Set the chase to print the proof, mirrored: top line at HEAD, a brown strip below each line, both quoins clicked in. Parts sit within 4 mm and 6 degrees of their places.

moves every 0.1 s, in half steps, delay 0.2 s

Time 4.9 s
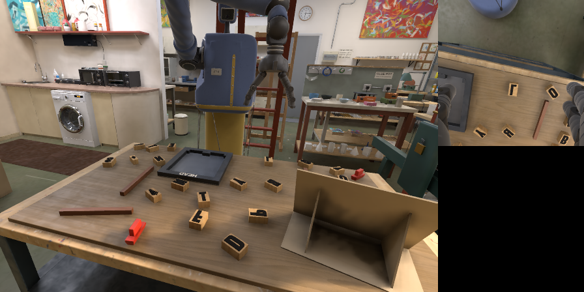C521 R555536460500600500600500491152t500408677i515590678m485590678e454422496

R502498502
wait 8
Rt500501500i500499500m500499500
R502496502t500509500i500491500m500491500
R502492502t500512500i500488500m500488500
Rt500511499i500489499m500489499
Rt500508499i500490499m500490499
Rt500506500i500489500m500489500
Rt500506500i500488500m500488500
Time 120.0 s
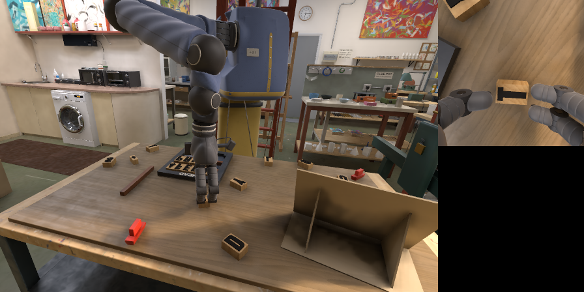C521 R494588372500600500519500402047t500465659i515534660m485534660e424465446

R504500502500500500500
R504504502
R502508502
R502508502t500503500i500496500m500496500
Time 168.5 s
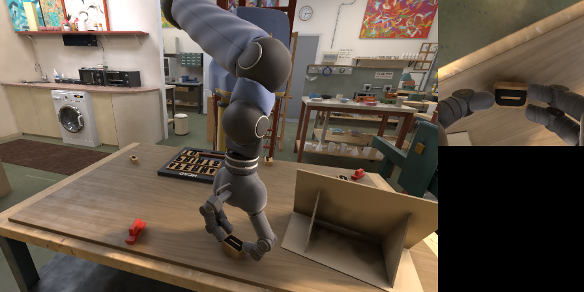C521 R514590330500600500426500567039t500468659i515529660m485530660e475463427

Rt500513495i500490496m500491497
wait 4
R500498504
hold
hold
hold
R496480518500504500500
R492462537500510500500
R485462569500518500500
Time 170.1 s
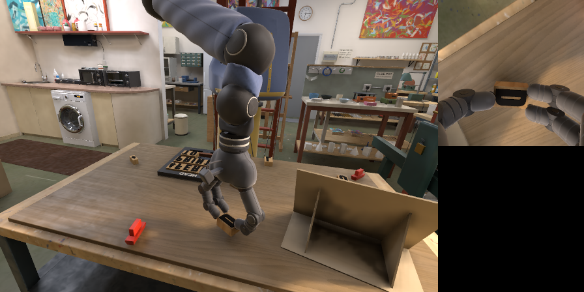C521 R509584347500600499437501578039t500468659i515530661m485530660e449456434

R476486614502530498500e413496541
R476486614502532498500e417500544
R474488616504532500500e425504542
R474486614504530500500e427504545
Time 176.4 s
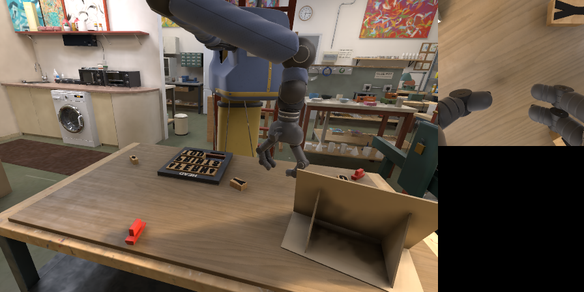C521 R562584398500600501426499567047t500465659i515534661m485534660e468454429

R605498441498458500500
R603498440498458500500
R603498440498458498500
R603500440496458498500
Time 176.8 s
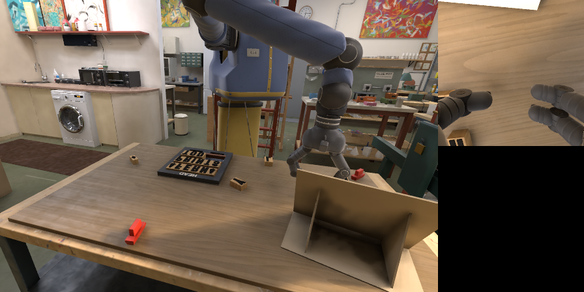C521 R584585384499600501409499540047t500465659i515534661m485534660e495455425

R603500438496458500500e638510510
R603500440498460500500e645512519
R594502446498464500500
R577506456496468500500
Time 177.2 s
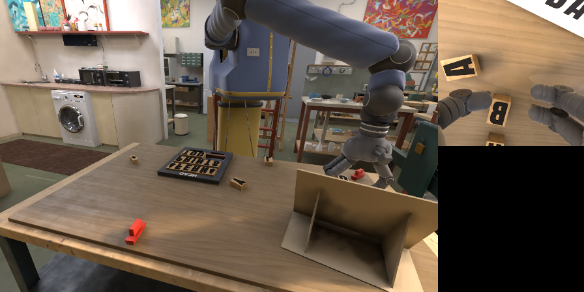C521 R607585370499600501400499509047t500465659i515534661m485534660e524456427

R549506471496478498500
R524508486496490500500
R507504495
R500498500498500500500
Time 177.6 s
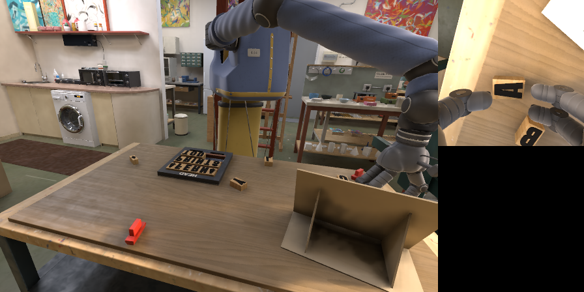C521 R619587363499600501400500492047t500465659i515534661m485534660e542460431

hold
hold
hold
hold
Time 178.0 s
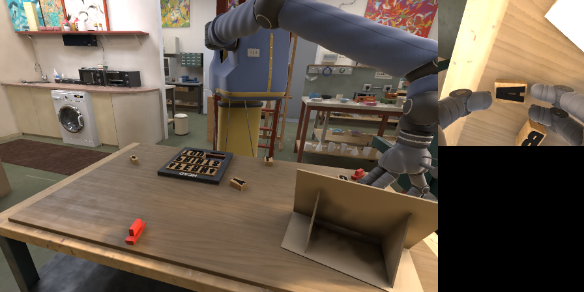C521 R620587362500600500400500492047t500465659i515534661m485534660e542460431

R500498504
R498500504
hold
hold
hold
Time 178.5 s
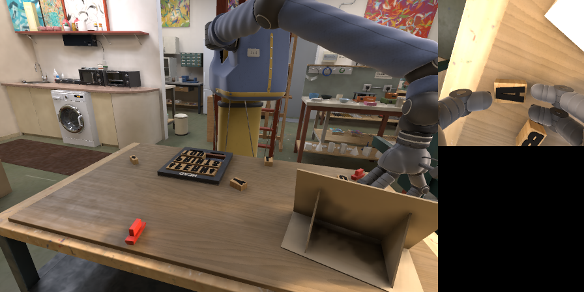C521 R619588362500600500400500492047t500465659i515534661m485534660e542460431

R502502502
R502508502
R502510502
R502508502t500503500i500496500m500496500
R502506502t500504500
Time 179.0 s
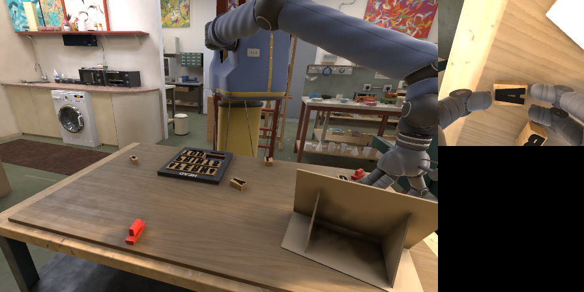C521 R619590362500600500400500492047t500465659i515534661m485534660e543462432

R502504504m500495500
Rt500502500m500499500
Rt500504499i500497499m500498499
hold
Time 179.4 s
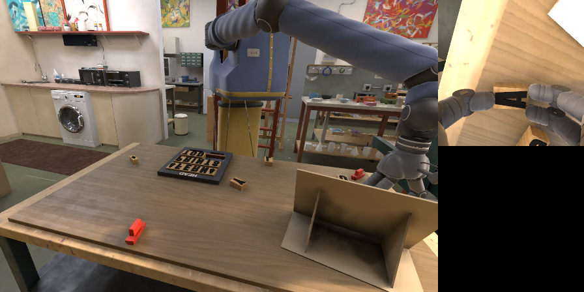C521 R619591362500600500400500492040t500468659i515531661m485530660e543463432

R500496504m500498499
Rt500504498i500497499m500497499
Rt500505498m500496499
Ri500496499
hold
Rt500506497i500495498m500495498
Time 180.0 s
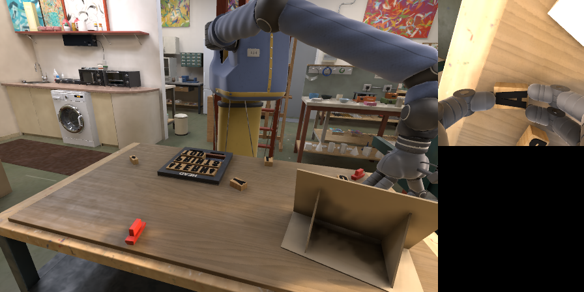C521 R619591362500600500400500492039t500469659i515530660m485530660e543463432

hold
R493488507500502500500t500508497i500494498m500494498
R482470514500508500500
R457456528500518500500
R429450547500530500500t500509496i500493497m500493497
R409460559500540500500
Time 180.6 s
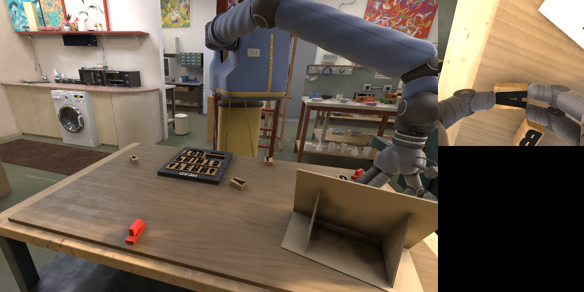C521 R615586365500600500400500499039t500469659i515530660m485530660e534457429

R403476564502544500500t500510496i500492497m500492497
R401492566502544500500
R401496566502544500500t500511495i500491497m500491497
R400496568502544500500
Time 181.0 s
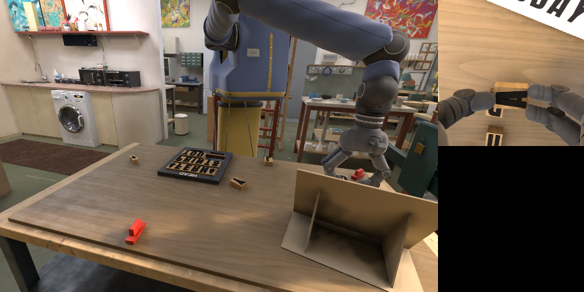C521 R594580378500600499405500530039t500469659i515530660m485530660e504452425

R398496568504544500500t500512494i500490496m500490496e387508506
R398496568504546500500e388504512
R398496568502546500500
R399498566502544502500
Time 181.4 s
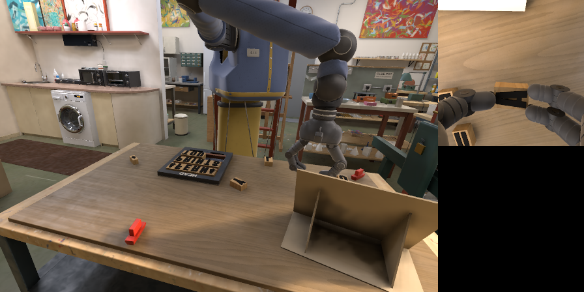C521 R571580393501600499420501560039t500469659i515530660m485530660e476452427

R399498566502544502500
R398498568502546500500
R398498568502546500500e394510537
R401498566504544502500e399508540
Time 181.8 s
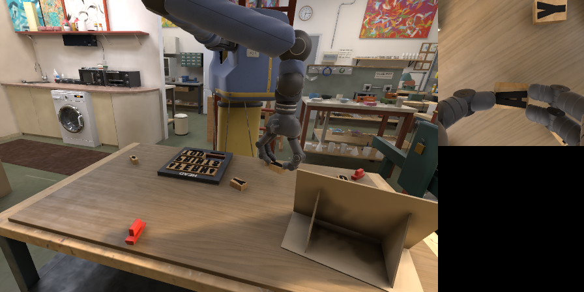C521 R549579407501600499445502584039t500469659i515530660m485530660e451454434

R401498566504544502500e399510546
R401500566502544502500e398512552
R399500566502544500500e397510560
R401500566502544500500
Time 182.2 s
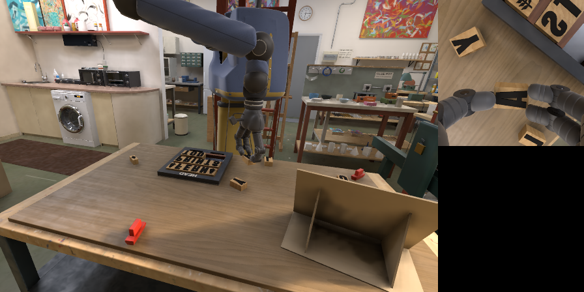C521 R526579421500600499477501597039t500469659i515530660m485530660e428456444

R400498568502544502500
R407502563502542502500
R418506556500536500500
R435510543500528502500
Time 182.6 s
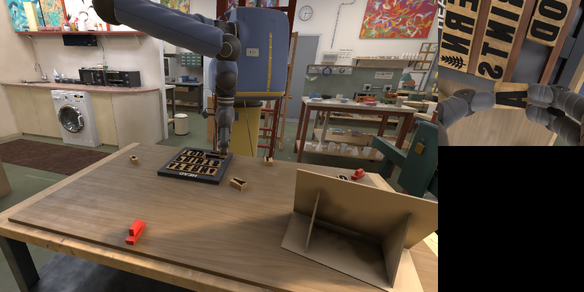C521 R504580435500600500510500599039t500469659i515530660m485530660e406459460

R463512526502518502500
R485510512
hold
hold
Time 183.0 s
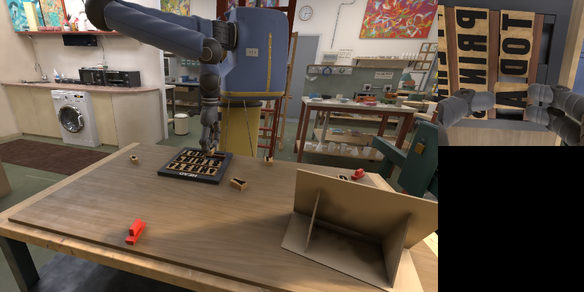C521 R494583442500600500525500597039t500469659i515530660m485530660e397461468

hold
hold
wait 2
R504496502
hold
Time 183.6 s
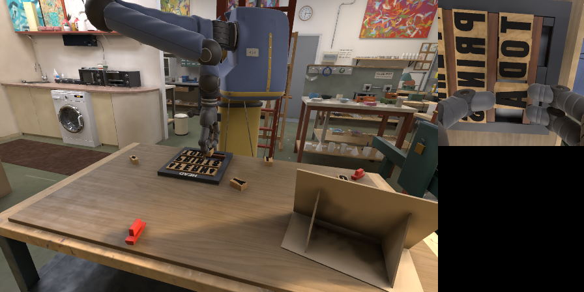C521 R494583442500600500524500597039t500469659i515530660m485530660e397461468

hold
R502498502500502500500
hold
R502498502
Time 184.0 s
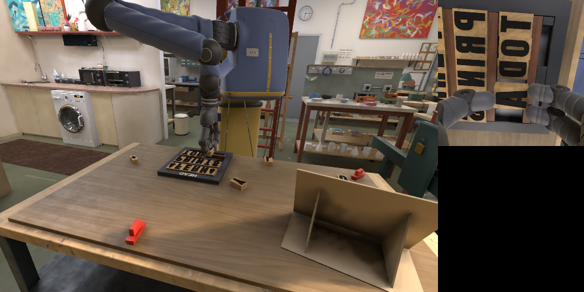C521 R494583442500600500524500597039t500469659i515530660m485530660e397461468

R502502502e502498500
R502508502500500502500
R502512502
R502516504500500502500
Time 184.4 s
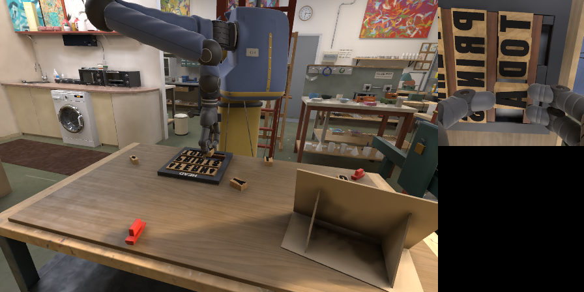C521 R494584442500600500525500597039t500469659i515530660m485530660e398461467

R500518504
R498514504500500502500
R496508504
R496504504t500507497i500495498m500494498
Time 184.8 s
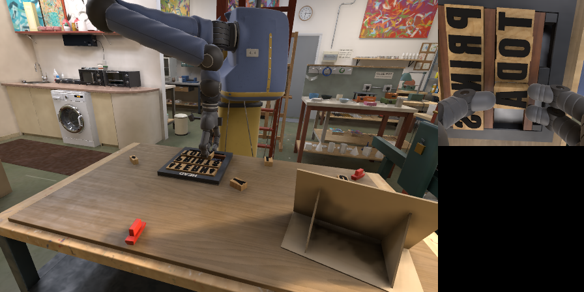C521 R494588442498600500525500597039t500469659i515530660m485530660e399463466

Rt500501500i500499500m500499500
Rt500498500i500501500m500501500
Rt500497500i500503500m500503500
hold
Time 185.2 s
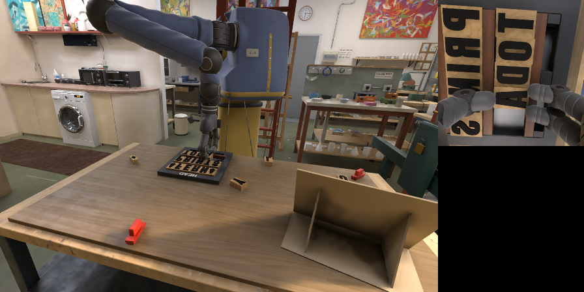C521 R493589442498600500525500597039t500468659i515530660m485530660e399463466

Ri500501500m500501500
hold
hold
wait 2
R502484500
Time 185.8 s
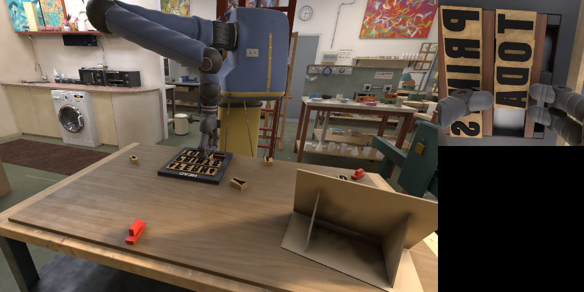C521 R493589442498600500525500597044t500466659i515532661m485532660e399463466

R507472495500494500500
R519472472500480498500
R534480445498464496500t500499500i500502500m500502500e524488478
R548486425500452498500e545484458
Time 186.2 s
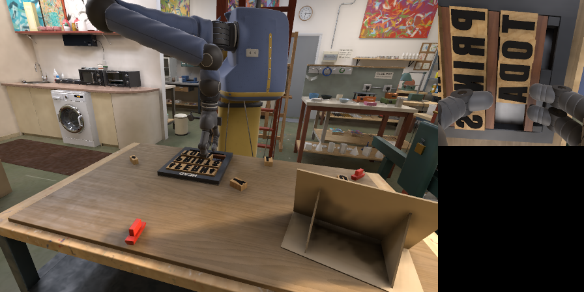C521 R495585439499600500518500598044t500466659i515532661m485532660e400462466

R555490413500444500500e556486450
R558494410500442500500e566490447
R556498411498442500500e566492451
R554498411498442498500e565490455
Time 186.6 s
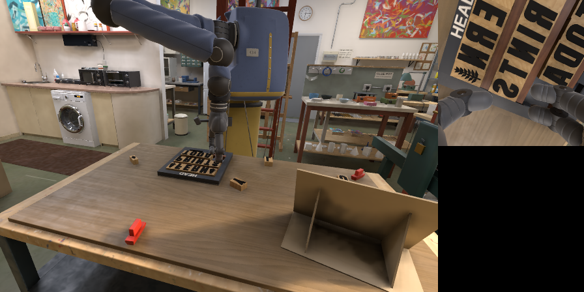C521 R506584420500600501478499598047t500465659i515534661m485534660e413458454

R551502413498442500500
R551506421498446500500
R543512434498456500500
R527512457498472500500
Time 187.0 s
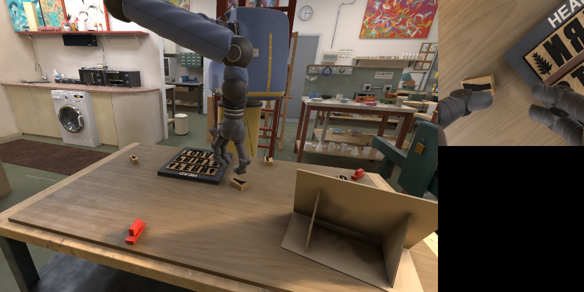C521 R517585401500600501439499579047t500465659i515534661m485534660e429456444

R512512479496486500500
R504506496496494498500
hold
hold
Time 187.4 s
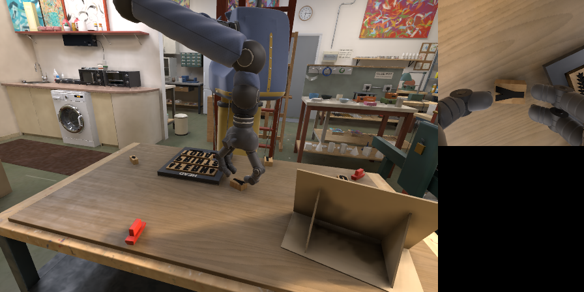C521 R521588394500600500428500569047t500465659i515534661m485534660e434458441

hold
R502502500
R502508500
R502510502
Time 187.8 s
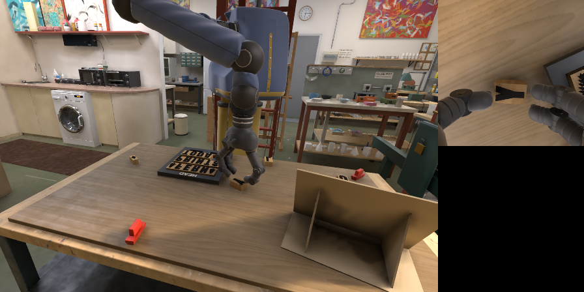C521 R521588394500600500428501569047t500465659i515534661m485534660e434458441

R502508502500500502500t500503500i500497500m500496500
R500504502i500496500
R502502502m500495500
Rt500502500m500499500
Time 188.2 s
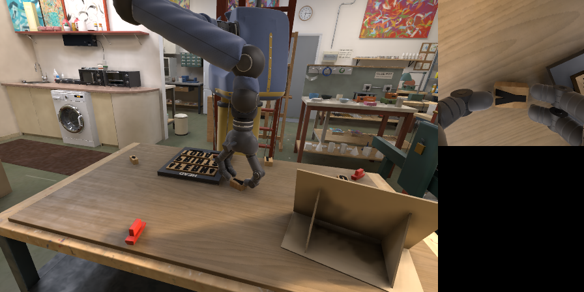C521 R521591394500600500428500569043t500467659i515532661m485532660e435459440

Rt500504498i500498499m500498499
R500496502i500497499m500498499
hold
Rt500504499i500497499m500497499
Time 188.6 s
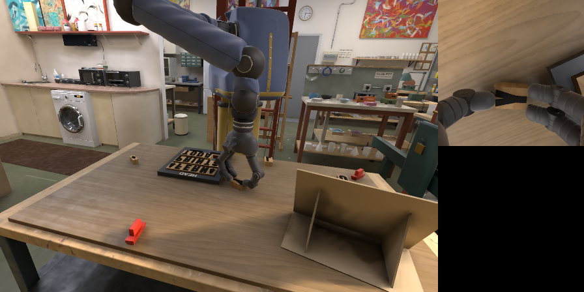C521 R521591394500600500428500569040t500469659i515530660m485530660e435459440

Rm500496499
Rt500505498i500496498
hold
R501492506500502500500t500506497i500495498m500495498
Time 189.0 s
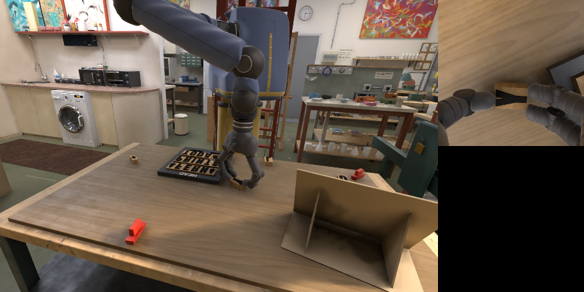C521 R521591394500600500428500569039t500469659i515530660m485530660e435459440

R496478516500508500500
R489462531500518500500t500507497i500494498m500494498e472484515
R478450560500538500500e453482527
R469450587500556500500t500508497m500493498e434490539
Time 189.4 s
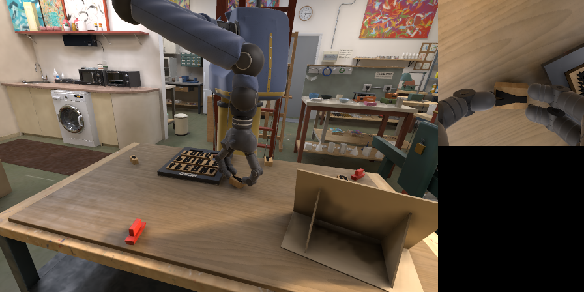C521 R520587397500600500433500574039t500469659i515530660m485530660e431457442

R461464599500564500500e427500545
R459478602502566500500t500509496i500493497m500492497e431506545
R459490602502566500500e439510544
R461500601502564500500t500511496i500492497m500491497
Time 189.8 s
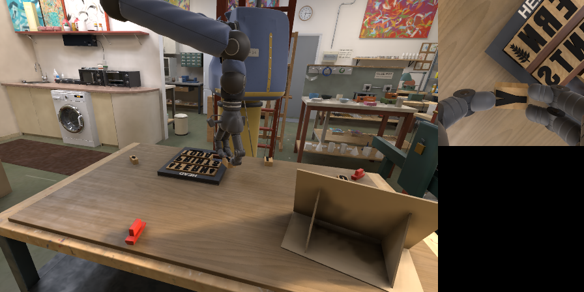C521 R511579417500600499473501596039t500469659i515530660m485530660e416456452

R466506591502558500500
R470512577502550500500
R480514552502534502500t500512494i500490496m500490496
R491514529502518502500
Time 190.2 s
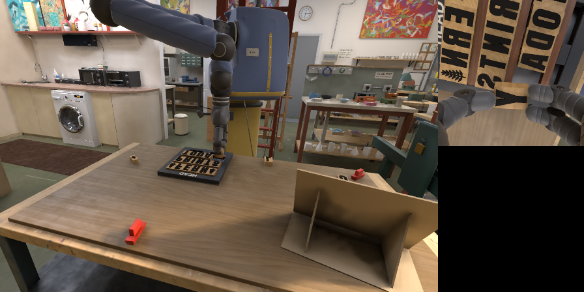C521 R503581436500600499517501599039t500469660i515530660m485530660e405459461

R499508512502506500500
R502500504
hold
hold
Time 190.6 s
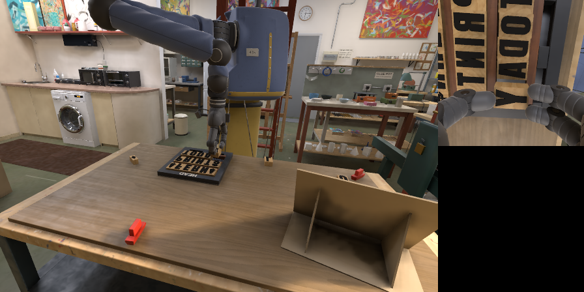C521 R502583440500600500525500597039t500469659i515530660m485530660e403461462

R502500502
R504506500500500502500
R504512500500500504500
R504516502502498504500e511502489
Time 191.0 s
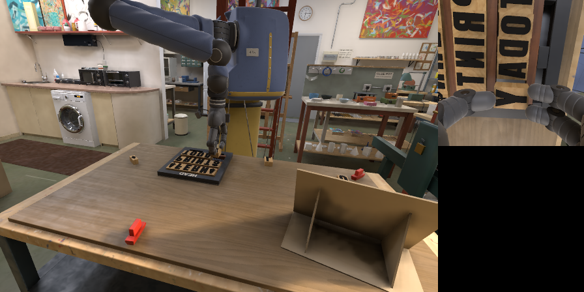C521 R502584440500600500525500597039t500469659i515530660m485530660e404462461

R500518504
R497516506500500504500
R495510506
R498506504t500509496i500493498m500492497
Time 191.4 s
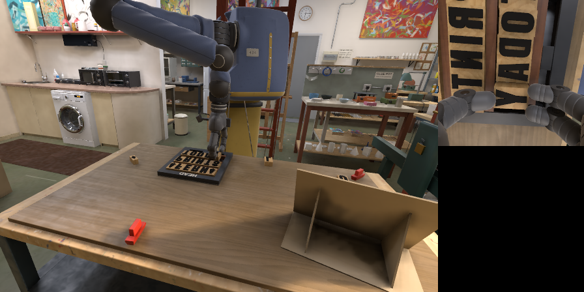C521 R502588440497600501524500597039t500469659i515530660m485530660e407462459

Rt500503498i500498499m500497499
R500500502t500499500i500501500m500501500
Rt500498500i500502500m500502500
Rt500497500i500503500m500503500
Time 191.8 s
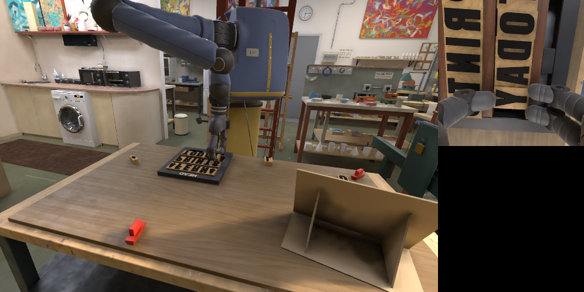C521 R501589440496600500524500597039t500469659i515530660m485530660e407463459

Ri500501500m500502500
hold
hold
hold
hold
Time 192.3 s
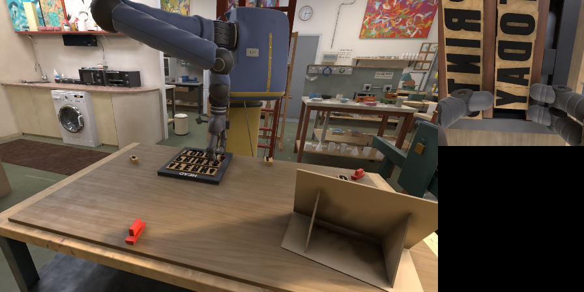C521 R501589440496600500524500597044t500466659i515532660m485533660e407463459

R500486502
R492476503500498500500
R466474502500488496500
R436478499499478494500t500499500i500502500m500501500
R412484499499472494500
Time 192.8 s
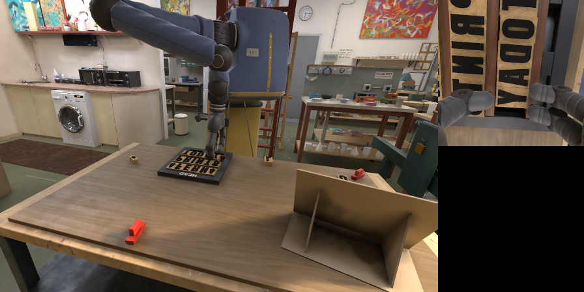C521 R498586440497600500521500598044t500466659i515532660m485533660e402462463

R398488497500468498500
R394492495500466500500
R396496495500466500500
R396498495500466502500
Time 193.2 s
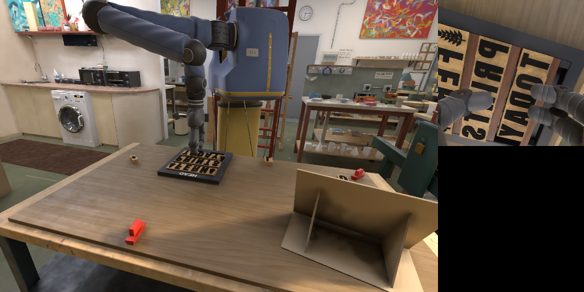C521 R476584439501600500497500600046t500465659i515534660m485534660e385463483

R396498495500464502500
R396500495500464502500
R394504497500466502500
R394506497498466502500
